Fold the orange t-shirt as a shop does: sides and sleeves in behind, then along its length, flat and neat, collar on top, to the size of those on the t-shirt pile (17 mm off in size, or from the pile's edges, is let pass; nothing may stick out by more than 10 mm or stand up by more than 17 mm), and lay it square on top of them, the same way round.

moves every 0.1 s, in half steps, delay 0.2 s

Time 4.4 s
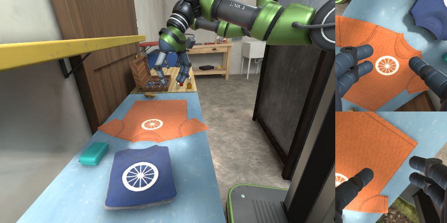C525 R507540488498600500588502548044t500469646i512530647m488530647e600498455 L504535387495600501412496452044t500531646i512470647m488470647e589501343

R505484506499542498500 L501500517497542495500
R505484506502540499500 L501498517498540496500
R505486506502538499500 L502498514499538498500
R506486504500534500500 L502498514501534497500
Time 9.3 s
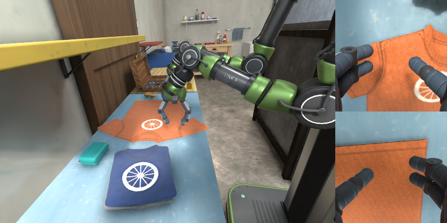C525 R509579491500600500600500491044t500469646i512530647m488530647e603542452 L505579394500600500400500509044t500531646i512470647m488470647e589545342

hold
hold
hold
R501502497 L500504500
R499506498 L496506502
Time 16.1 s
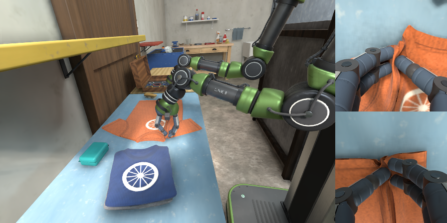C525 R507593491500600500600500492000t500491645i512504647m488504647e603544452 L497593397499600500400499509000t500513645i512496647m488496646e585546345

L503506496
R502504499
hold
L502508499
R502506499
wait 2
R502504499
L503506496
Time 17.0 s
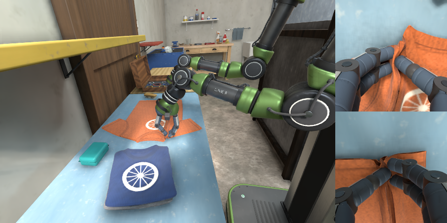C525 R507593491500600500600500492000t500491645i512504646m488504647e603544452 L497594397499600500400499509000t500513645i512496647m488496646e585546345

R502506499
hold
L504508498
hold
R502504499
hold
hold
R502506499
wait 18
R502502499 L503504496
R504500498 L504500498
R504494498 L505494497
R506486499 L505488497
R506478499 L507478497
R508472498500502500500 L507472497
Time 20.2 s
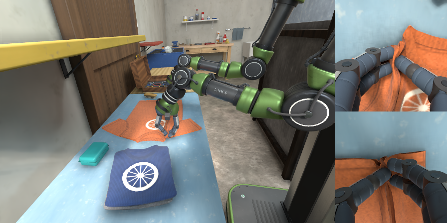C525 R507593491500600500600500492000t500491645i512504646m488504646e603544452 L498593397500600500400500509000t500513645i512496647m488496646e586546345

R508466498 L508466498
R508464498 L508464498
R508462498 L508462498
R508460498 L509462496
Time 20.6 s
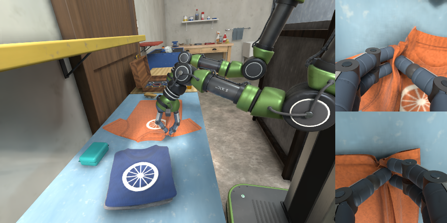C525 R508588491500600500600500491000t500492644i512504646m488503646e603544452 L499588397500600500400500509000t500513645i512496647m488496646e586546345

R508460498 L509460496499500498500
R508458498 L509460496
R509460500 L508460498
R509462500 L508462498
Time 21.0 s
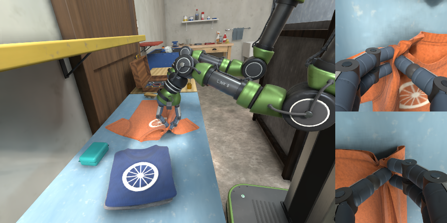C525 R510582491500600500600500491000t500492644i512504646m488503646e603544452 L500582396500600500400500509000t500513645i512496647m488496646e585546345

R508464498 L508464498
R508468498 L508468498
R506470499 L505472497
R506476499 L505476497
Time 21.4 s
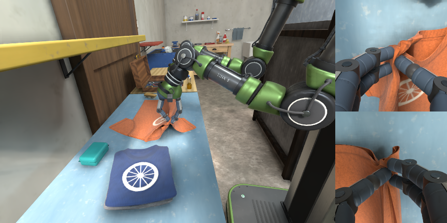C525 R511575491500600500600500491000t500492644i512504646m488503646e603544453 L501575396500600500400500509000t500513645i512496647m488496646e585545346

R504482498 L504482498
R504488498 L504488498
hold
hold
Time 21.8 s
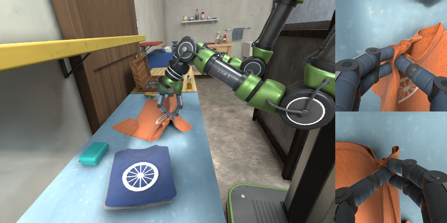C525 R511571491500600500600500491000t500492644i512504646m488503646e602544453 L502571396500600500400500509000t500513645i512496647m488496646e584545346

R502498499
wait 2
R502496499 L501494497
R502486499e496486502 L501486497e498486501
R502472499e496470502 L502472499e498472501
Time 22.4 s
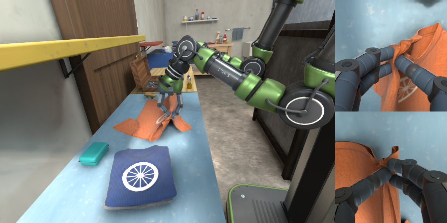C525 R512571491500600500600500491000t500492644i512504646m488503646e602544453 L502571396501600500400501509000t500513645i512496647m488496646e584545346

R502456499e496456502 L502456499e500456500
R504442498e495448503 L504444498e498450501
R504434498e493446503 L503434496e495446503
R502438499e495446503 L501438497e496446502
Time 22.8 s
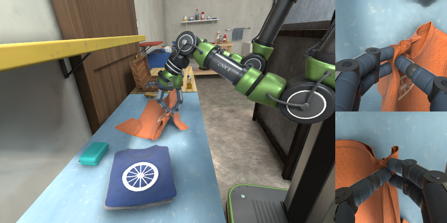C525 R512564491500600500600500491000t500492644i512504646m488503646e602538453 L502564396501600500400501509000t500513645i512496647m488496646e584539346

R502444499e496446502 L501444497e496448502
R501448497e496448502 L502450499e498448501
R501448497e496448502 L502450499e498448501
R502448499e496448502 L502450499e498448501
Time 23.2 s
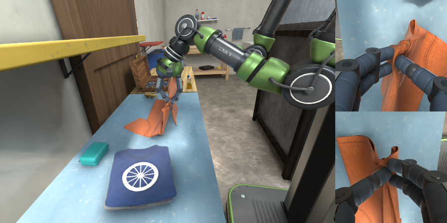C525 R512554491500600500600500491000t500492644i512504646m488503646e602528453 L502554396501600500400501509000t500513645i512496647m488496646e584530347

R502446499e496448502 L501446497e498448501
R502448499e496448502 L503448496e498448501
R502446499e496448502 L503446496e498448501
R502448499e496448502 L504450498e500448500
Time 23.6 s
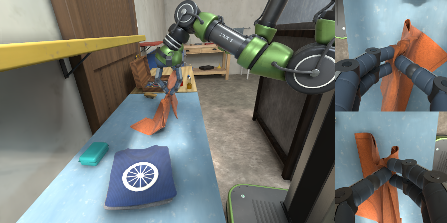C525 R512545491500600500600500491000t500492644i512504646m488503646e602519453 L502545396501600500400501509000t500513645i512496647m488496646e584521347

R502450499e498448501 L502450499e498448501
R502458499e500448500 L502458499e502448499
R504470498e502458499 L501470497e501458497
hold
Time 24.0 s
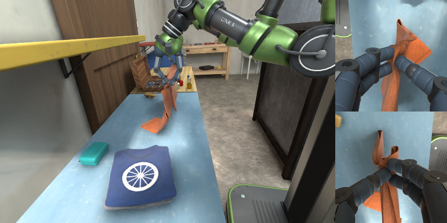C525 R511536491500600500600500491000t500492644i512504646m488503646e602510453 L502536396501600500400501509000t500513645i512496647m488496646e584512347

R503494496
hold
hold
hold
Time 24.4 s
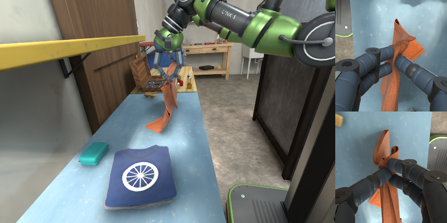C525 R512535491500600500600500491000t500492644i512504646m488503646e602508453 L502535396501600500400501509000t500513645i512496647m488496646e584509346

hold
hold
hold
hold
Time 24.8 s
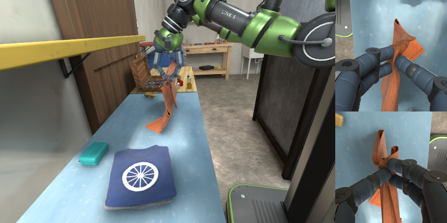C525 R512535491500600500600500491000t500492644i512504646m488503646e602508453 L502535396501600500400501509000t500513645i512496647m488496646e584509346

R503494501 L504492498
R505490502 L505488497503500501500
R507486501 L510484498
R513484499 L514486496
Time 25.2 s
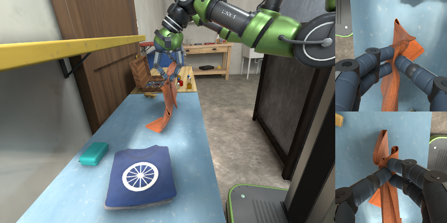C525 R512534491500600500600500491000t500492644i512504646m488503646e602508453 L502534396500600500400500509000t500513645i512496647m488496646e584509346

R518480496 L518482496
R522478496 L522478496
R527474496 L529474495499500503500
R530470497 L531472496
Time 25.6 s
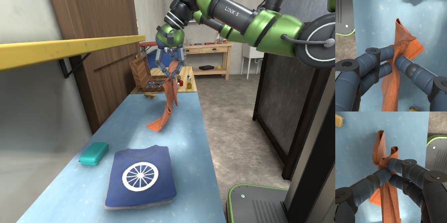C525 R514531491500600500600500491000t500492644i512504646m488503646e603508453 L505531396500600501400500509000t500513645i512496647m488496646e586509346

R536466496501500502500 L535468495
R538466496 L537466494
R540466495501500502500 L540466495501500502500
R540466495501500502500 L541468494
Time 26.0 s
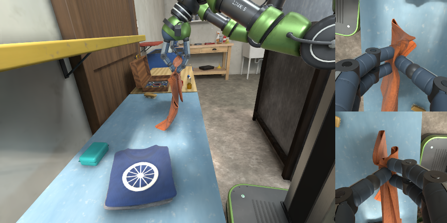C525 R520526491499600500600501491000t500492644i512504646m488503646e606509452 L510526395499600500400499508000t500513645i512496647m488496646e588510345

R542468496 L541468494501500502500
R544470495501500502500 L543470493
R544470495 L544472495499500503500
R544472495499500503500 L546474494499500503500
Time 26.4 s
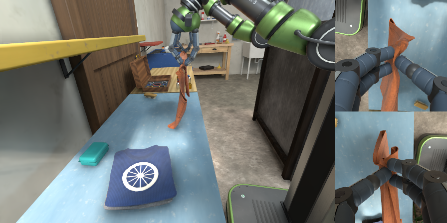C525 R527521490498600501600502491000t500492644i512504646m488503646e610509451 L517521395497600501400497509000t500513645i512496647m488496646e591510343

R546474494499500503500 L546476494
R548478493 L548478493501500502500
R550480494501500502500 L548480493502500504500
R548480495502500504500 L549482492
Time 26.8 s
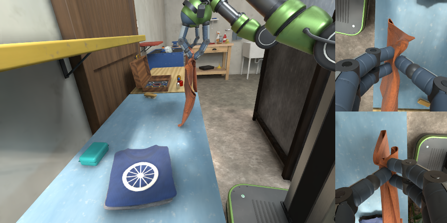C525 R534516489496600500600504491000t500492644i512504646m488503646e614510449 L525516394496600501400496509000t500513645i512496647m488496646e594511341

R550482494 L549482492
R550484494 L550484494499500503500
R550486494499500503500 L550486494
R548488495 L550488494499500503500
